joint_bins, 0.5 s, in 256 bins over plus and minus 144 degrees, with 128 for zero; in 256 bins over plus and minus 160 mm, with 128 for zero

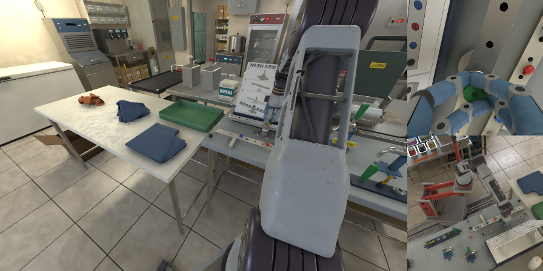R joints 52 40 80 3 60 167, 692 -505 982, 3 2 -100, -77 64 -1, 0, tips 19 -11 147, 18 0 142, -18 18 149, -18 10 137. Torso joints 403. Base. Head -31 37. Camera 289 145 1389, 69 -41 -60, -52 -86 0

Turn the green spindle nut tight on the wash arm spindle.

128 128 128 127 127 129 26 128 122 129 128 133 130 128 135 129 128 111 131 128 128 128 128 128 128
